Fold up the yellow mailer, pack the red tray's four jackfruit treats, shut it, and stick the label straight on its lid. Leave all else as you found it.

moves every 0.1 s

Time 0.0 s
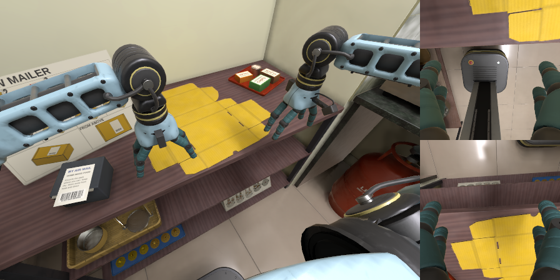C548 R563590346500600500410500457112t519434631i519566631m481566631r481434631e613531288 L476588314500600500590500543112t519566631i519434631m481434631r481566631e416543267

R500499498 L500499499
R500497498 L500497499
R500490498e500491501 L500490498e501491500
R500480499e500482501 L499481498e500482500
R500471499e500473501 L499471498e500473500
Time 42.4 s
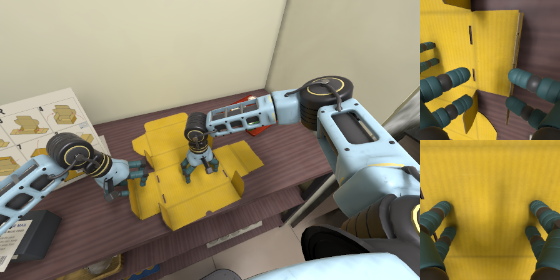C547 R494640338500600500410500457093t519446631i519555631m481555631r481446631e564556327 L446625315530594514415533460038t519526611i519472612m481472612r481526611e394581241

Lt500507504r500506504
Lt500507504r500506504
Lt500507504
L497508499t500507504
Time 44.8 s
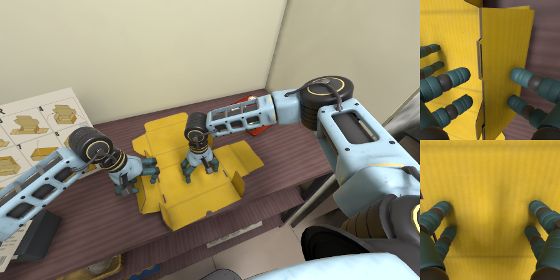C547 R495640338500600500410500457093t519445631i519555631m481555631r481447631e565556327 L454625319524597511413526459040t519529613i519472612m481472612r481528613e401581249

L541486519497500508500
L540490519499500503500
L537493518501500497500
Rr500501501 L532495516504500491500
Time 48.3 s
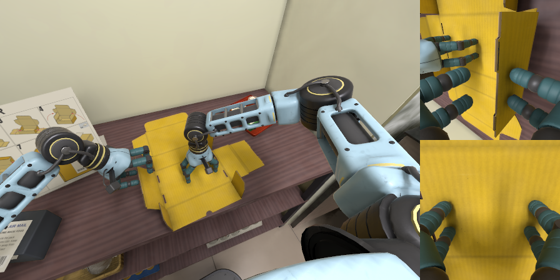C547 R495640338500600500410500457091t518446631i519554631m481554631r481445631e565556327 L454613319549584523424554464040t519528612i519472612m481472612r481529613e395583239

R503501500t500495499i500503500m500504500 L475494489496500508500
R503490500t500504500i500495500m500496500r500505500 L479486491493500514500
R504476498t500512498i500489498m500489498r500512497 L487480494491500518500
R505461494500500501500t500513499i500489499m500489500e513480498 L495477496490501521500e502484518
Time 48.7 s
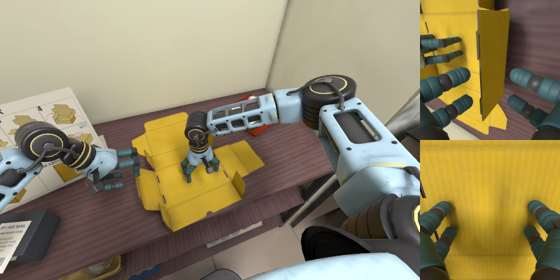C548 R495637337500600500410500457086t518449631i519551631m481552631r481449631e566555325 L447610314539590518418543461040t519528612i519472612m481472612r481529613e393579237

R511455489498500505500t500512491i500488492m500489493r500512490 L503476498490500521500e512472536
R516456485496500510500t500517483i500482483m500485485r500517483 L508476501490500521500t500508506i500491506m500491506r500508506
R521463483493500515500t500515484i500484483m500484483 L518482506491500520500t500516516i500484518m500484518r500516517
R524469482491500519500t500506498i500493499m500492499r500507499 L528490510492500517500t500523518i500478518m500478518r500522517
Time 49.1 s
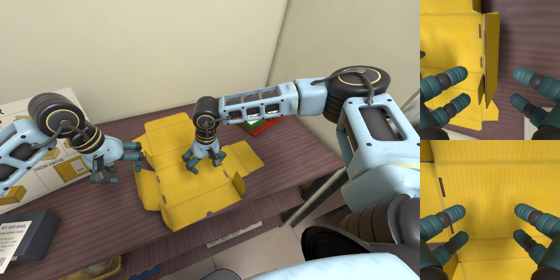C548 R499624333492600497410491457047t519469616i519532619m481534620r481468618e577550323 L448603315518598508411520458053t519535619i519466618m481466618r481535619e397571249

R526474479489500521500t500509497i500484493m500481492r500517493 L542498515493500516500
R526477477489500522500t500501499i500499499m500499499r500502499 L553503519494500514500i500487505m500487505r500512505
R525482475489500522500t500509493i500488491m500488492r500513492 L560507522496500511500t500505501
R524486474489500523500t500512491i500484488m500484489r500516489 L562512523
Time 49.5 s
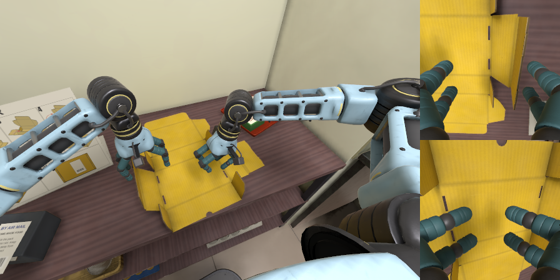C548 R506616326469594486415466459034t519474614i519524615m481525616r481477614e596551313 L462604320502600500410502457089t519552631i519447631m481447631r481553631e412566264

R522491472489499523500t500499499i500503499m500503499r500497499 L556525520
R521494470489499523500t500493501i500509500m500508499r500490501 L546539516
R519497469489500523500 L530554510
R519498468489500522500 L515561505
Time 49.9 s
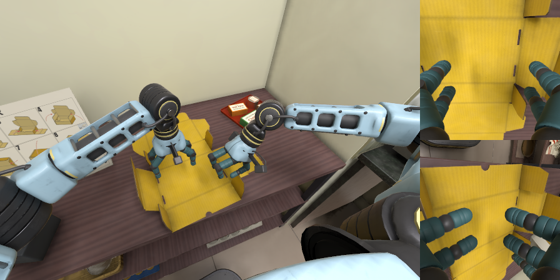C548 R512614319449583476425444464032t519474612i519523612m481523613r481477612e610554299 L476611326499600499410498457093t519554631i519445631m481445631r481554631e426568271

R520501465490500519500 L506561501
R522505460492500515500 L501554499
R522517455495500510500 L500541499
R521529455e513501464 L499530499
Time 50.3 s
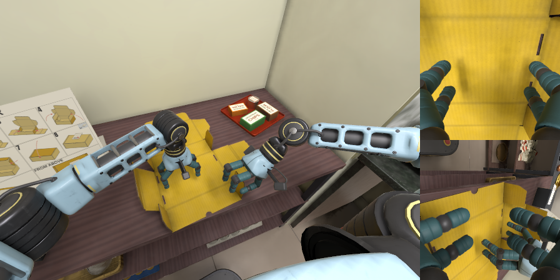C548 R519615306433567468440426471040t519472612i519528612m481528613r481472612e618555285 L479631327499600499410499457093t519554631i519445631m481445631r481554631e429575269

R514539469 L499524499
R506542486 L499524499
R501532497 L499523499
L500520499
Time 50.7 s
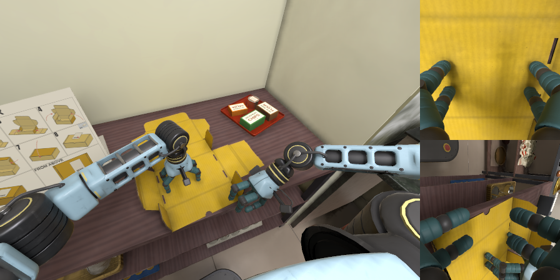C548 R522627299431565467441424472040t519472612i519528612m481528613r481472612e619555283 L478639327499600499410499457093t519554631i519445631m481445631r481554631e430578269

L500513499
hold
hold
L499511498
